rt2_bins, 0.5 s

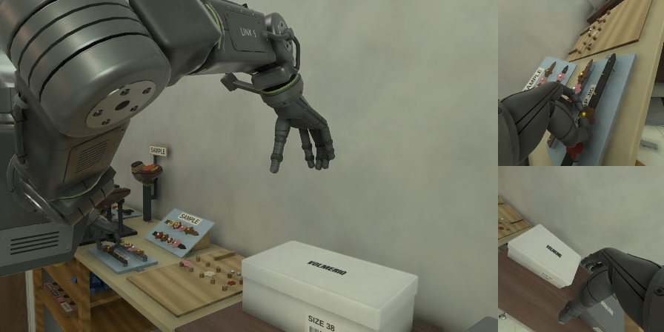R 372 -371 419, 0 0 -100, 100 0 0, 81, tips 13 -10 103, 18 89 104, 3 90 105, -11 90 102, -24 88 86. L 410 469 33, 10 0 -99, -83 54 -8, 6, tips 15 -25 90, 17 -49 93, 6 -37 52, -9 -36 47, -18 -35 43. Base. Camera -104 -767 494, 68 72 -13, 73 -68 2

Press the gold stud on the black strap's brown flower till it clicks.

0 128 128 128 128 128 128 0 128 128 128 128 128 128 128 128 128 128 128 128 128 128 128 127 127 135 126 147 128 244 128 125 128 126 126 127 128 129 135 128 129 132 128 130 132 128 128 128
